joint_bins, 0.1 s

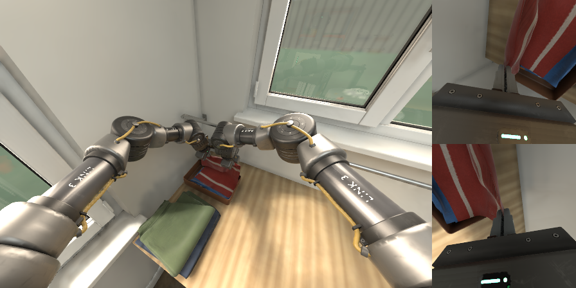R joints 92 -8 -120 60 -68 -13 97, 678 -58 183, 45 -22 -87, 78 -38 50, 3. L joints 89 4 -120 54 -41 -3 32, 754 81 164, 49 -14 -86, -78 38 -50, 2. Torso joints 799. Base. Head 3 39. Camera 136 4 746, 78 4 -63, 5 -100 0

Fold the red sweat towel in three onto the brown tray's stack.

125 126 127 122 130 129 125 12 126 126 127 122 128 131 126 0 128 128 128 128 128 128
